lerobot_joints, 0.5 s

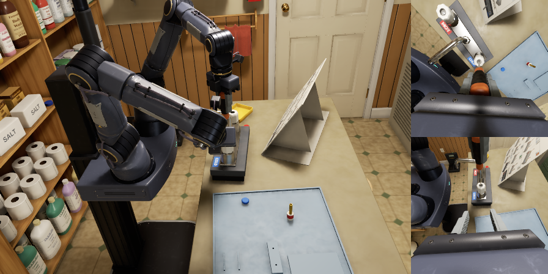R joints 22 10 1 98 23 83 63, 391 -250 284, -1 71 -71, 100 1 0, 48. L joints -29 36 24 81 -27 83 -76, 401 -58 294, 0 0 -100, 72 -69 1, 29. Torso joints 575. Base. Camera 488 -1055 867, -13 81 -57, 99 10 -10
{"right_j1.pos": 22.3, "right_j2.pos": 10.1, "right_j3.pos": 0.7, "right_j4.pos": 97.9, "right_j5.pos": 22.9, "right_j6.pos": 82.6, "right_j7.pos": 63.0, "right_grip.pos": 44, "left_j1.pos": -28.6, "left_j2.pos": 35.9, "left_j3.pos": 24.3, "left_j4.pos": 81.0, "left_j5.pos": -26.9, "left_j6.pos": 82.7, "left_j7.pos": -75.9, "left_grip.pos": 26, "t1.pos": 574.7, "forward.pos": 0.0, "left.pos": 0.0, "turn_left.pos": 0.0}

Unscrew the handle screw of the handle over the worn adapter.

{"right_j1.pos": 22.3, "right_j2.pos": 10.1, "right_j3.pos": 0.7, "right_j4.pos": 97.9, "right_j5.pos": 22.9, "right_j6.pos": 82.7, "right_j7.pos": 63.1, "right_grip.pos": 44, "left_j1.pos": -37.6, "left_j2.pos": 34.3, "left_j3.pos": 9.7, "left_j4.pos": 81.6, "left_j5.pos": -19.5, "left_j6.pos": 80.2, "left_j7.pos": -12.9, "left_grip.pos": 0, "t1.pos": 574.4, "forward.pos": -0.1, "left.pos": 0.0, "turn_left.pos": 0.0}
